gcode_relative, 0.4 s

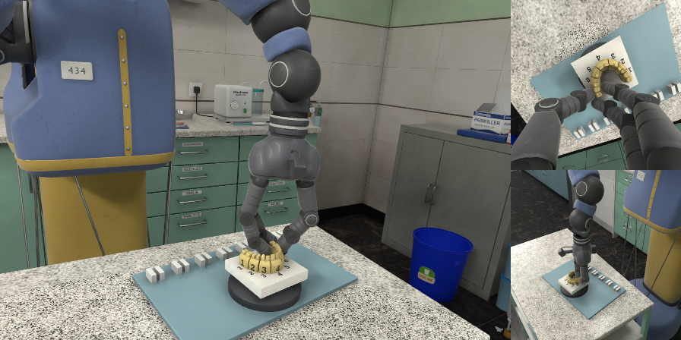R 667 198 932, 1 -5 -100, -38 -92 4, 1, tips 0 -13 176, 15 18 178, -15 3 176. Base. Camera 1118 -103 1201, -84 48 -27, 48 88 6

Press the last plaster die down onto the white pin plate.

G91 G1 X0.1 Y0.6 Z-0.2 A-0.2 B0.1 C0.8 S5.2
M100 (thumb) 0.0 -7.7 1.9
M100 (index) 0.0 11.8 3.1
M100 (middle) 0.0 2.3 0.0
